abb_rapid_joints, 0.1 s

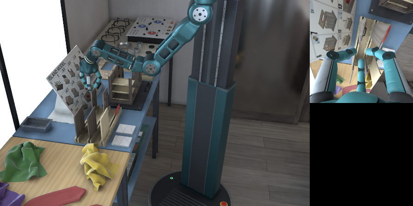R joints 62 31 81 -14 -74 -161, 298 -479 199, -2 0 -100, -13 99 0, 27, tips 0 -22 153, 19 11 152, -19 11 152. Torso joints 845. Base. Camera 1406 690 1120, -69 -48 -54, -58 82 1
MoveAbsJ [62.4,30.8,81.2,-14.0,-74.5,-161.0], vmax, fine, tool0;
g_MoveTo 27.5;
Set_thumb [0.0,-22.3,152.6];
Set_index [19.0,11.0,152.2];
Set_middle [-19.0,10.9,152.2];
Set_torso [845.0];
Set_base [0.0,0.0,0.0];

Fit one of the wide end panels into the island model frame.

MoveAbsJ [56.7,31.7,78.9,-13.8,-73.1,-160.2], vmax, fine, tool0;
g_MoveTo 27.2;
Set_index [19.1,10.9,152.2];
Set_middle [-19.1,10.9,152.1];
